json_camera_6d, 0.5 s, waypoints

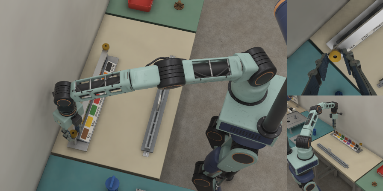R -266 139 1805, -2 51 86, 64 -65 41, 38. Base. Camera 2585, 3 -52 -85
{"arm": {"position": [-0.266, 0.139, 1.805], "rotation": [-0.770, -0.557, 0.312, 0.638, -0.653, 0.407], "gripper": 0.038}, "base": [0.000, 0.000, 0.000]}

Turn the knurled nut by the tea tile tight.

{"arm": {"position": [-0.266, 0.139, 1.805], "rotation": [-0.769, -0.557, 0.313, 0.638, -0.653, 0.407], "gripper": 0.000}, "base": [0.000, 0.000, 0.000]}
